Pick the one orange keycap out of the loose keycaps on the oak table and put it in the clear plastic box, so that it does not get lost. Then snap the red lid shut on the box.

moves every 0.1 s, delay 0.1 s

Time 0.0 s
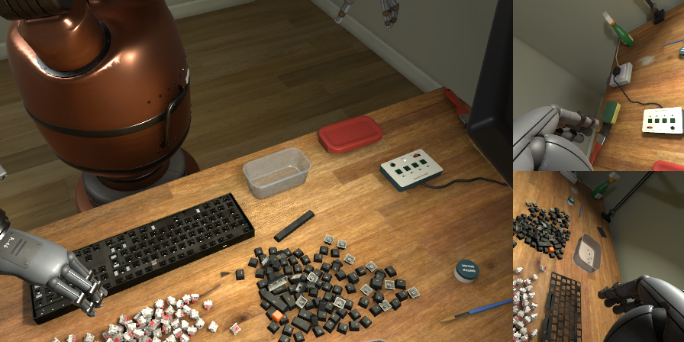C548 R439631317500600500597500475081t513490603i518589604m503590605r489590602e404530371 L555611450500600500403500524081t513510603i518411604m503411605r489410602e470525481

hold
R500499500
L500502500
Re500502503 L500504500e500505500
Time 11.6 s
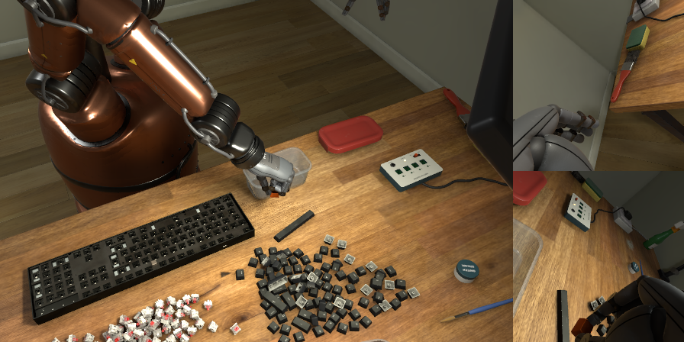C548 R511668390500600500600500496004t513527604i513549605m505538553r491536547e435565394 L573644522500600500403500524081t513510603i518411604m503411605r489410602e479570532

R501499550501484500500
R500503546501487500500
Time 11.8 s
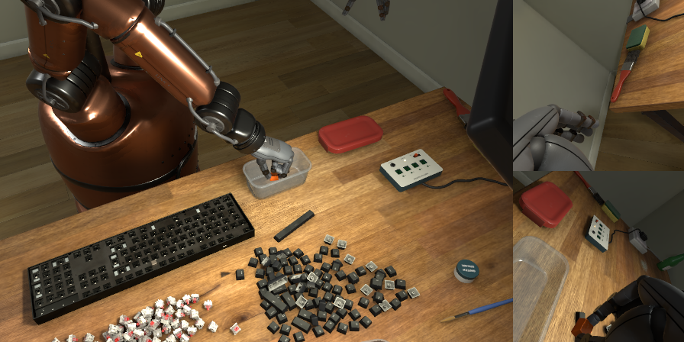C548 R511667401500600500600500509004t513527604i513549605m505538553r491536547e435565396 L573644522500600500403500524081t513510603i518411604m503411605r489410602e479570532

R500506538500491500500
R500510524500495500500
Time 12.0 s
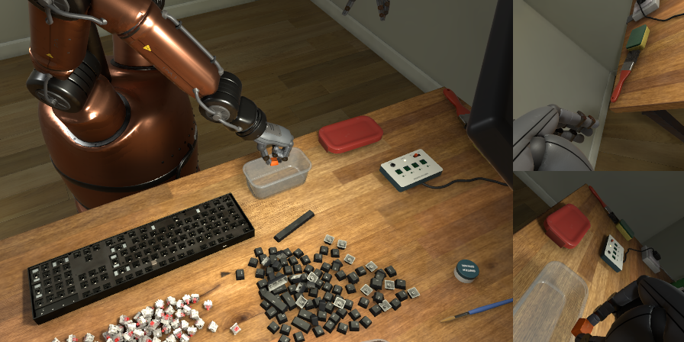C548 R511668412500600500598500520004t513527604i513549605m505538553r491536547e437565398 L573644522500600500403500524081t513510603i518411604m503411605r489410602e479570532

R500512509
R500509502
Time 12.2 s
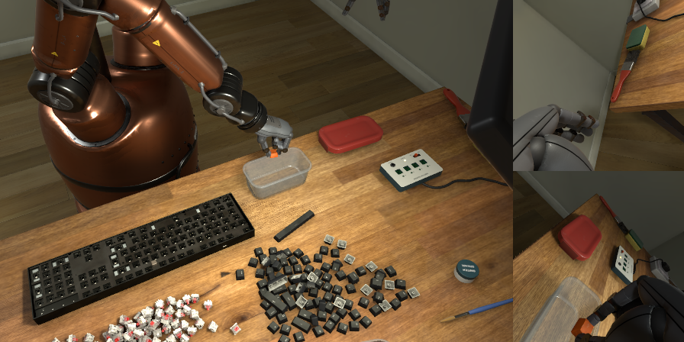C548 R511670418500600500597500524004t513527604i513549605m505538553r491536547e440565400 L573644523500600500403500524081t513510603i518411604m503411605r489410602e479570532

hold
hold
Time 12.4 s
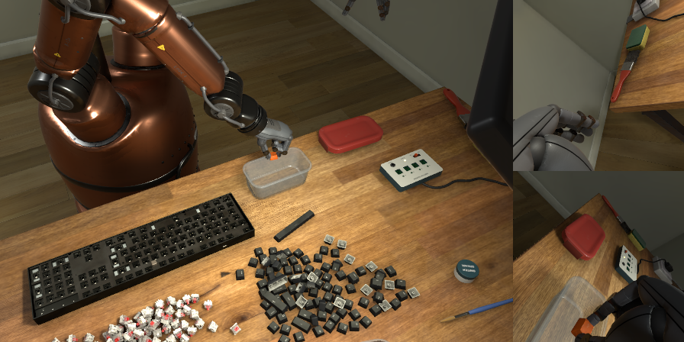C548 R512672418500600500597500524004t513527604i513549605m505538553r491536547e442566400 L573644522500600500403500524081t513510603i518411604m503411605r489410602e479570532

hold
R499506500
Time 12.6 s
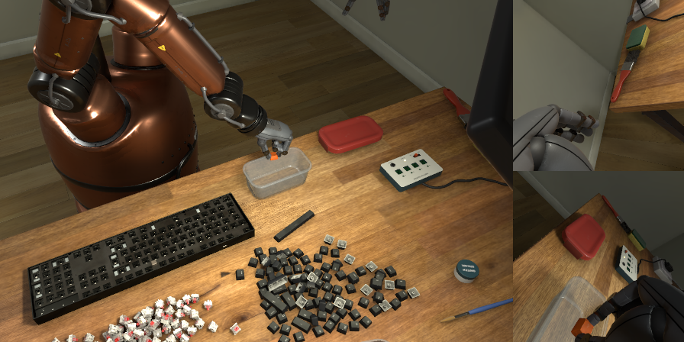C548 R512672418500600500597500524004t513527604i513549605m505538553r491536547e442566400 L573644522500600500403500524081t513510603i518411604m503411605r489410602e479570532

R499513502
R500521502500501500500
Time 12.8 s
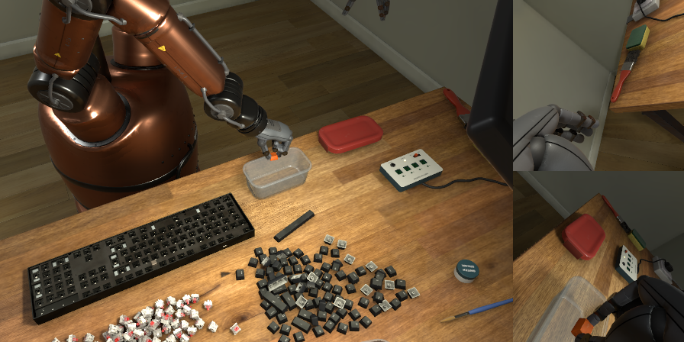C548 R511673418500600500597500524004t513527604i513549605m505538553r491536547e443566400 L573644522500600500403500524081t513510603i518411604m503411605r489410602e479570532

R500526501
R499527501
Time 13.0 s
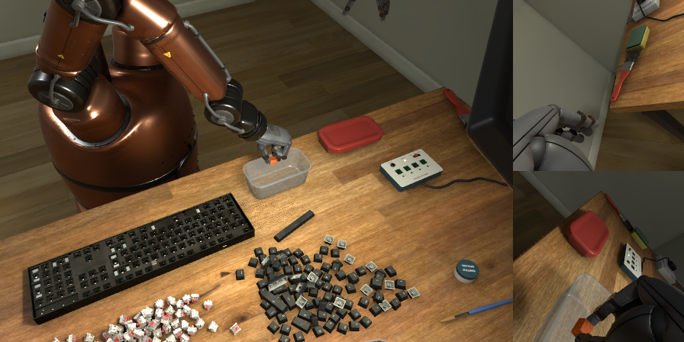C548 R511678419500600500597500523004t513527604i513549605m505538553r491536547e447569400 L573644522500600500403500524081t513510603i518411604m503411605r489410602e479570532

R499524500
R500518500
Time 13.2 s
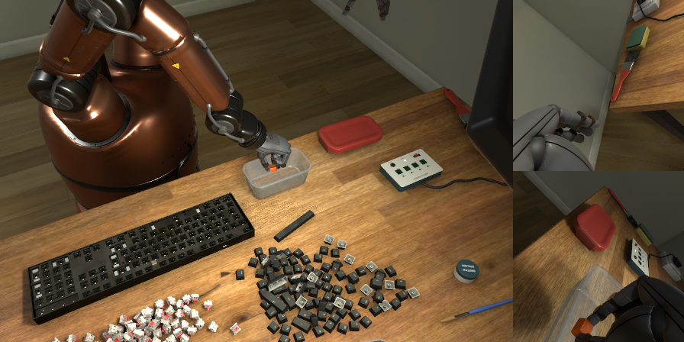C548 R511684419499600500597500523004t513527604i513549605m505538553r491536547e451572399 L573644522500600500403500524081t513510603i518411604m503411605r489410602e479570532

R500512500
R500506500
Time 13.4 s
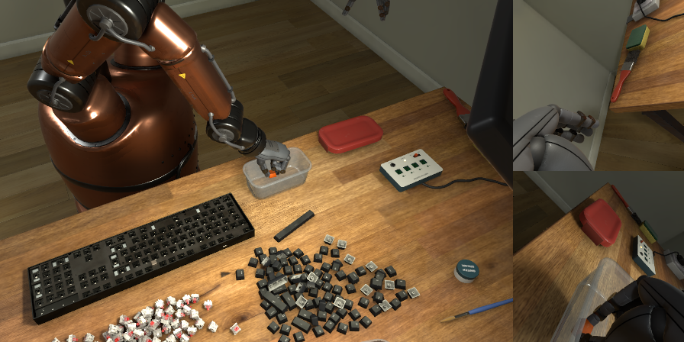C548 R511688419500600500597500523004t513527604i513549605m505538553r491536547e454575399 L573644522500600500403500524081t513510603i518411604m503411605r489410602e478570532

hold
hold
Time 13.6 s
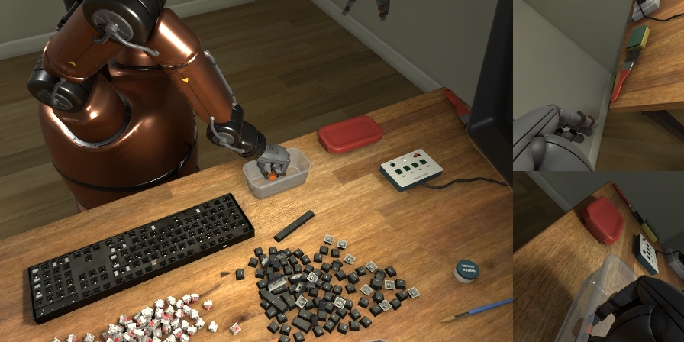C548 R511690419500600500597500523004t513527604i513549605m505538553r491536547e455576399 L573644522500600500403500524081t513510603i518411604m503411605r489410602e478570532

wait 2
Rt501509498i501492498
Rt500503499i500497499
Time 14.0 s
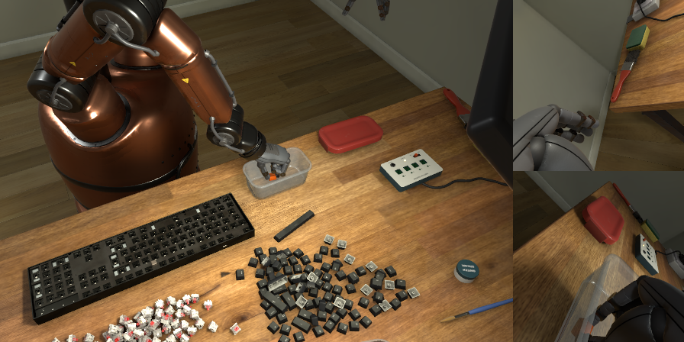C548 R511690419500600500597500523004t513527604i513549605m505538553r491536547e455576399 L573644522500600500403500524081t513510603i518411604m503411605r489410602e479570532

Rt500499500i500501500
Rt500496500i500503500
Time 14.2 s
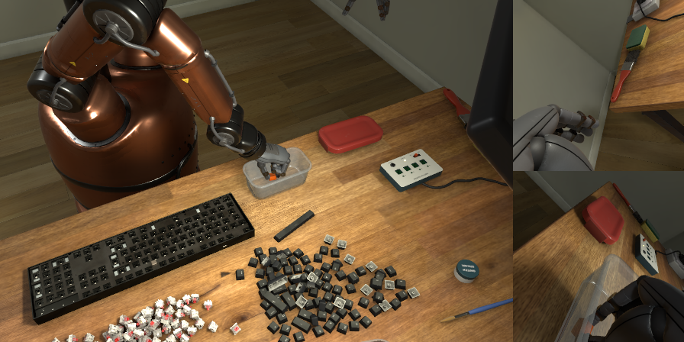C548 R511690419500600500597500523005t513527604i513550606m505538553r491536547e455576399 L573644522500600500403500524081t513510603i518411604m503411605r489410602e479570532

Rt500495500i500505500
Rt500492500i500509500m500500502r500499504
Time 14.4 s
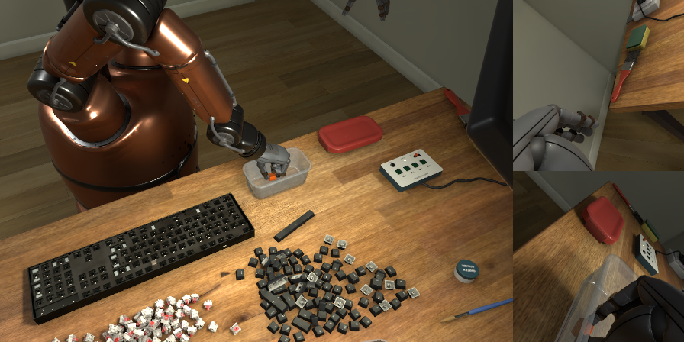C548 R511690419500600500597500523007t513525604i513551606m505538553r491536547e455576399 L573644522500600500403500524081t513510603i518411604m503411605r489410602e479570532

Rt500496500i499507500m500499506r500498505
Rr500498506
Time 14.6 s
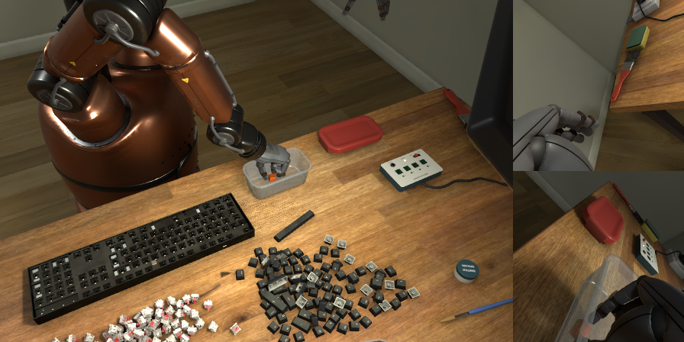C548 R511690419500600500597500523012t513521604i513555606m505538553r491536547e455576399 L573644522500600500403500524081t513510603i518411604m503411605r489410602e479570532

Rm500500505r500499505
Rm500500504
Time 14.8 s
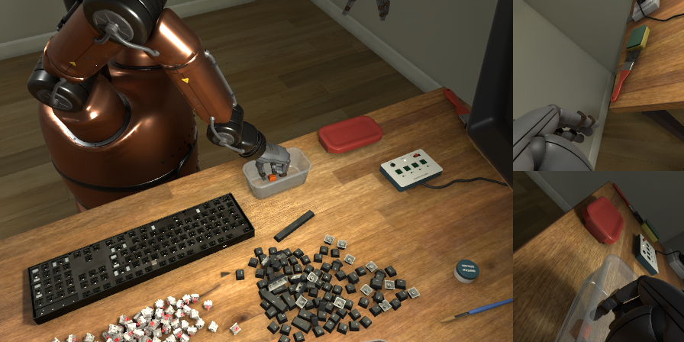C548 R511690419500600500597500523016t513519604i513559606m505537558r491534551e455576399 L573644522500600500403500524081t513510603i518411604m503411605r489410602e479570532

R500499500r500500502
R500492500i500499500
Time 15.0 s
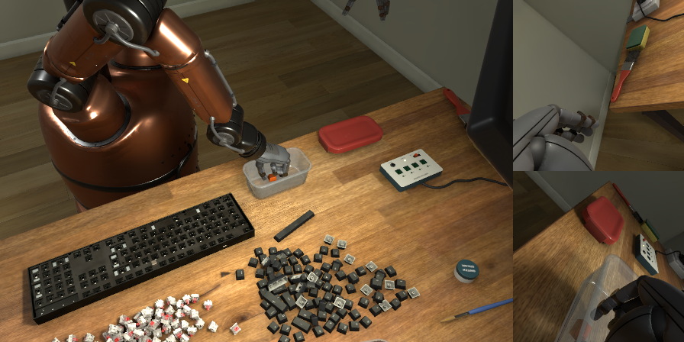C548 R511690419500600500597500523016t513519604i512560606m505537560r491534554e455576399 L573644522500600500403500524081t513510603i518411604m503411605r489410602e479570532

R500483500m500500501r500500501
R499473501
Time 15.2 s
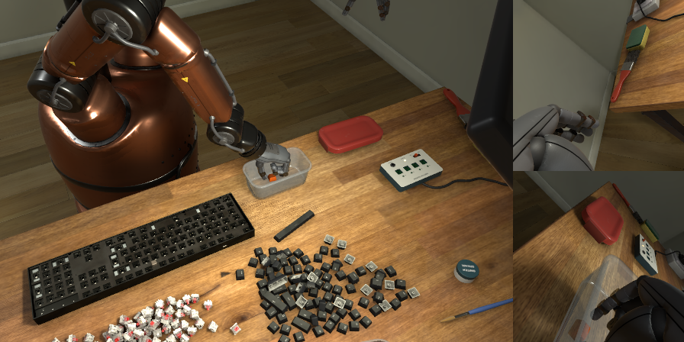C548 R512689419500600500597500523016t513519604i512560606m505536561r491534555e454575399 L573644522500600500403500524081t513510603i518411604m503411605r489410602e479570532

R501466501500501500500
R508468505500507500500
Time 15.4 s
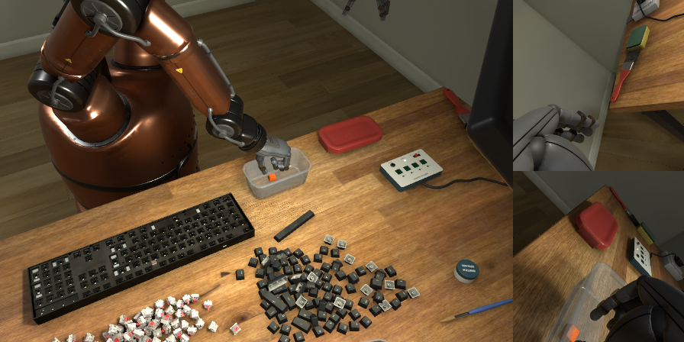C548 R511683419500600500597500523016t513519604i512559606m505536562r491534555e450571400 L573644522500600500403500524081t513510603i518411604m503411605r489410602e479570532

R515475510500513501500
R520483514499516501500
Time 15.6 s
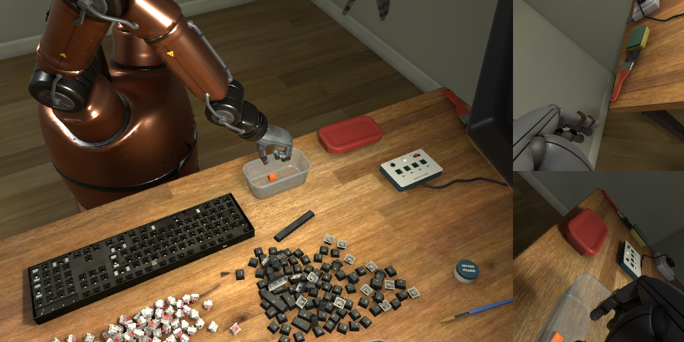C548 R513676420500600501598500519016t513519604i512559606m505536562r491534555e447567404 L573644522500600500403500524081t513510603i518411604m503411605r489410602e479570532

R522490515499518500500
R522496516499518500500
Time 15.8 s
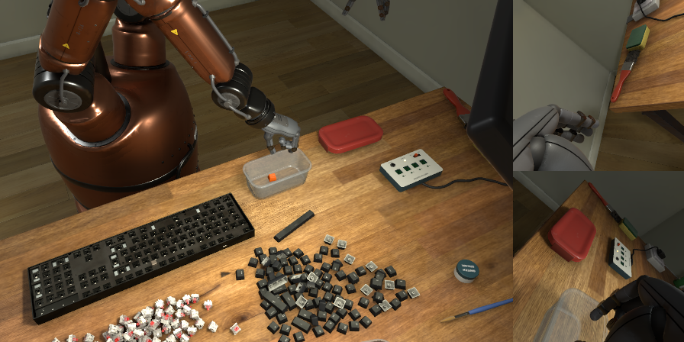C548 R517672423499600501600501507016t513519604i512559606m505536562r491534555e448564414 L573644522500600500403500524081t513510603i518411604m503411605r489410602e479570532

R522500515499517500500
R522501515499517499500
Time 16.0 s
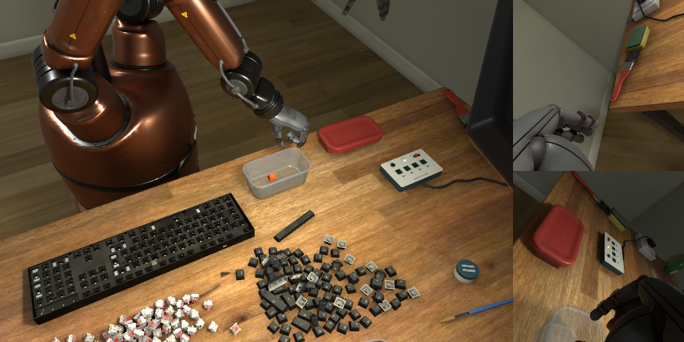C548 R522671426499600500600501493016t513519604i512559606m505536562r491534555e451564426 L573644522500600500403500524081t513510603i518411604m503411605r489410602e479570532

R521502515500518499500
R521502515500518500500
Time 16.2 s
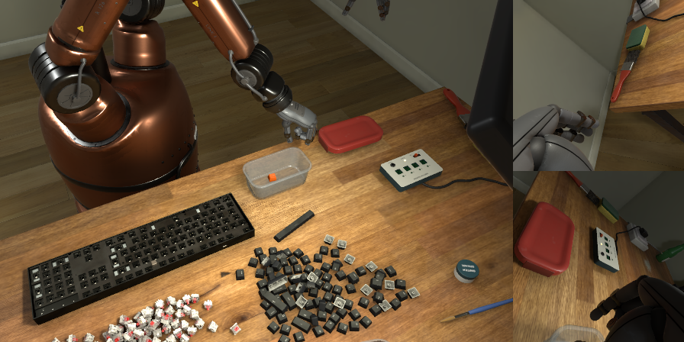C548 R527671429499600500598501480016t513519604i512559606m505536562r491534555e454566439 L573644522500600500403500524081t513510603i518411604m503411605r489410602e479570532

R521502514499518500500
R521502514499518500500
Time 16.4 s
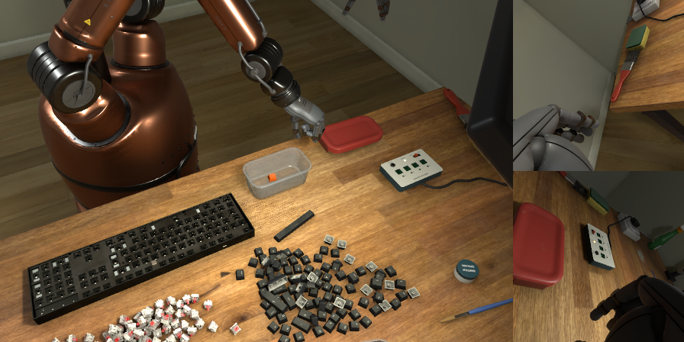C548 R532672433499600501594501466016t513519604i512559606m505536562r491534555e456571452 L573644522500600500403500524081t513510603i518411604m503411605r489410602e478570532

R520502514500518499500
R520502514500517499500
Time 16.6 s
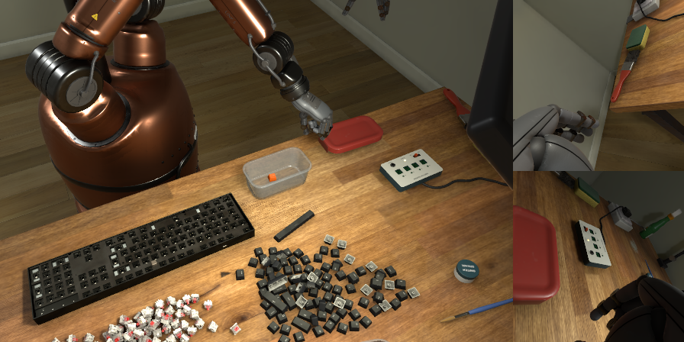C548 R537672436499600500588501453016t513519604i512559606m505536562r491534555e457578466 L573644522500600500403500524081t513510603i518411604m503411605r489410602e478570532

R521502514500517500500
R521502515500518500500e506552532
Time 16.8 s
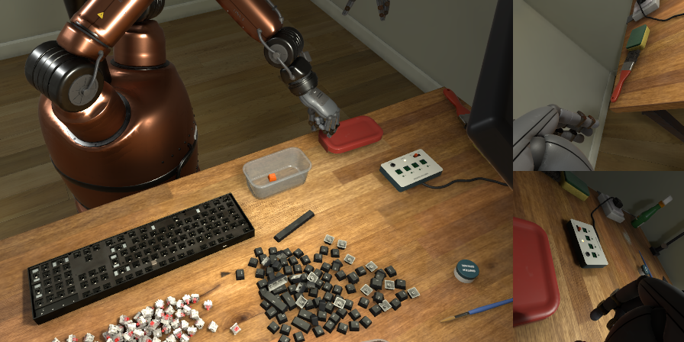C548 R541673439500600501581501442016t513519604i512559606m505536562r491534555e458588477 L573644522500600500403500524081t513510603i518411604m503411605r489410602e478570532

R521502515499518500500e509549521
R522503516499518500500e513543508
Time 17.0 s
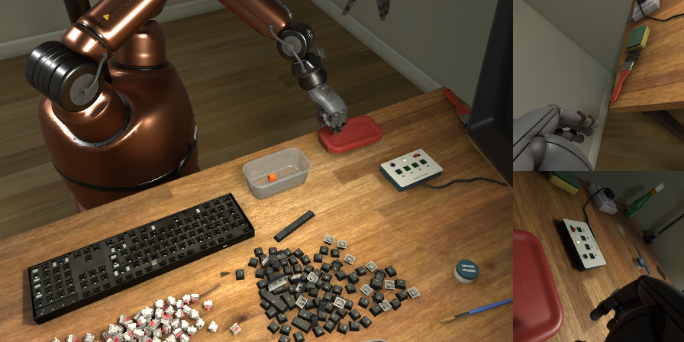C548 R546673442499600501573501431016t513519604i512559606m505536562r491534555e460599484 L573644522500600500403500524081t513510603i518411604m503411605r489410602e478570532

R522503515500518500500e517537497
R523504515501518500500
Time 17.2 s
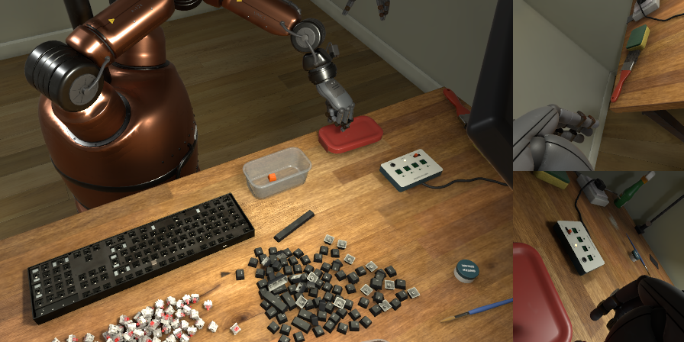C548 R551674446499600500563500422016t513519604i512559606m505536562r491534555e462609486 L573644523500600500403500524081t513510603i518411604m503411605r489410602e478570532

R523503515500517500500
R519502513500513499500
